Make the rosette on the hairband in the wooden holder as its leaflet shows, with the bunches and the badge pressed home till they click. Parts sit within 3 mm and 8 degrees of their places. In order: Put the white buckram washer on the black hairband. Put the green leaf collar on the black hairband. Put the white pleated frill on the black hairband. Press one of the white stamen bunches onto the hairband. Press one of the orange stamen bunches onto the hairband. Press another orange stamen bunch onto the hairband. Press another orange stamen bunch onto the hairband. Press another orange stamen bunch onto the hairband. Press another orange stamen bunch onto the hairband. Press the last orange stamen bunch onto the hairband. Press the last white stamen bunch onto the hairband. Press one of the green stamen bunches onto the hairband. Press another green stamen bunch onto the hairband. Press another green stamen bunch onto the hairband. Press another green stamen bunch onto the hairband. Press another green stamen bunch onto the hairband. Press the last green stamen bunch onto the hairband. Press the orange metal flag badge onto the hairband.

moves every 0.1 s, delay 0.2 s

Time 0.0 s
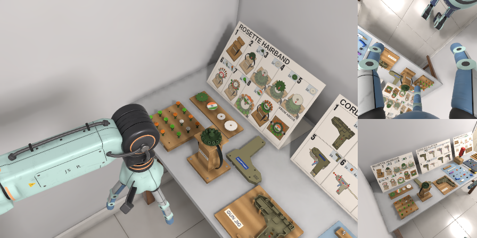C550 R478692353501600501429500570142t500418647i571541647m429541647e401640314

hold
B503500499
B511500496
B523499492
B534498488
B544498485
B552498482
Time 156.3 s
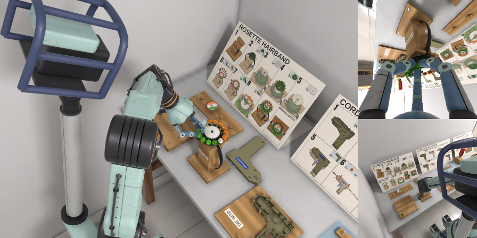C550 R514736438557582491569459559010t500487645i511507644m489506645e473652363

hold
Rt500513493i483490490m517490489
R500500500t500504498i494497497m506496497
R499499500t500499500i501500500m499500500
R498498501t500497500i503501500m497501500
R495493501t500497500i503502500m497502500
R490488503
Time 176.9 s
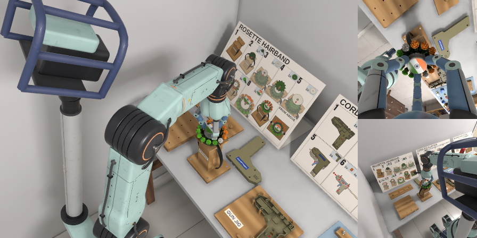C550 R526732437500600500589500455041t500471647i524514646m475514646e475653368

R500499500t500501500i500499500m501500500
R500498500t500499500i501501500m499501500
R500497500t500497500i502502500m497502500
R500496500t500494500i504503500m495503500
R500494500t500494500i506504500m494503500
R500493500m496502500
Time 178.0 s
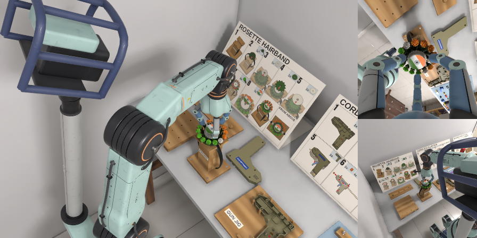C550 R526728437500600500589500455056t500464647i531518647m469518646e474653368

hold
Rt500512500i490494500m510494500
hold
Rt500513500i489494500m510494500
Rt500511500i489494500m510494500
Rt500505500i495497500m505497500
Rt500505500i495497500m504498500
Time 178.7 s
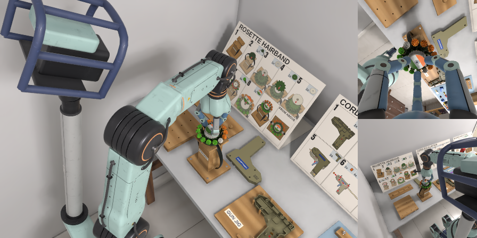C550 R526728437500600500589500455029t500478647i520512647m480512646e474653368

Rt500502499i498499499
Rt500504498i496498498m503498498
Rt500501500i498499500m502498500
Rt500502500i497498499m503498499
Rt500501500
Rt500499500i501500500m499501500
R500501500i501501501m500500501
R500503500
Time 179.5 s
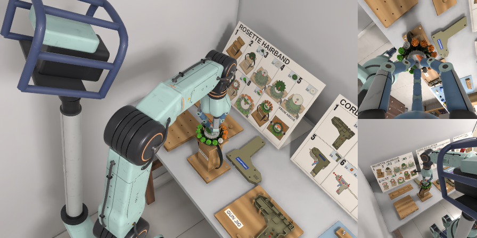C550 R526728437500600500589500455015t500485646i513507646m486508645e474653368

R499505499
R499506499
R500507500
R500509500
R500510500t500500501
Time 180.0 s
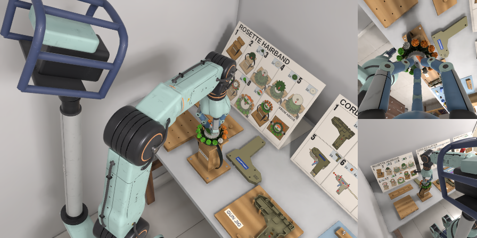C550 R526729436500600500589500455017t500483646i514508646m486508646e474652367

R500511500t500501500i497498499m503499499
R500509500m503498499
R500505500t500501499
R500503500
Rt500501500
hold
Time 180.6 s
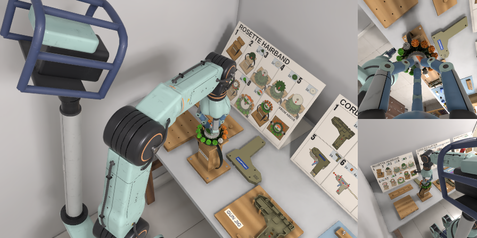C550 R526730436500600500589500455014t500484646i513508646m488507645e474653368

hold
R500496500t500498500i501501500m498501500
R500488500t500489501i509505501m490506501
R499476500t500481502i518510502m482511502
R498466502t500480501i519511501m481512501
R494460505
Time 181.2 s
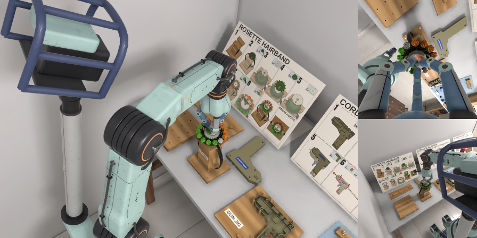C550 R525726436500600500589500455022t500479646i516509646m484509646e474652367

R490460509
R487467510
R487476510
R490485509m499500500
R493492506
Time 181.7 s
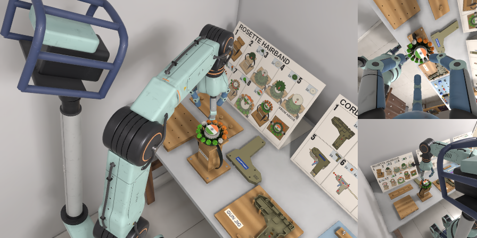C550 R520706440500600500589500455059t500462647i532519646m468519646e474652367

R496496503
R498498502
hold
hold
hold
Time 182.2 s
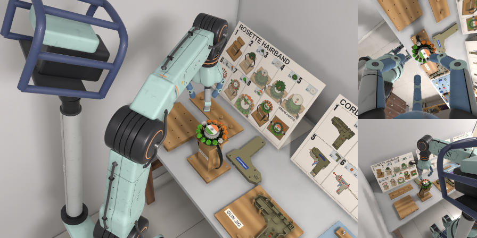C550 R518703443500600500589500455060t500462647i532519646m467519646e474653368

hold
hold
hold
hold
hold
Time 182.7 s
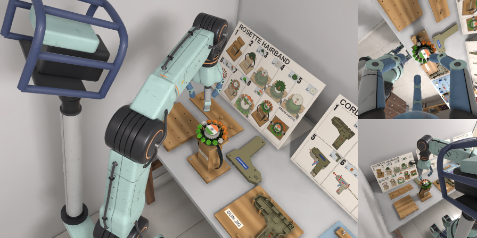C550 R518703443500600500589500455060t500462647i532519646m467519646e474653368

hold
hold
hold
hold
hold
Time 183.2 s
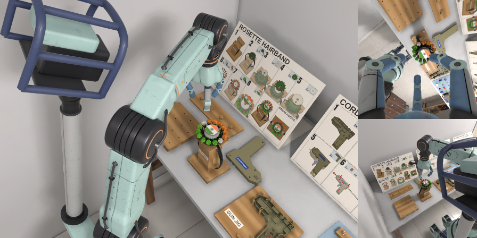C550 R518703443500600500589500455060t500462647i532519646m467519646e474653368

done
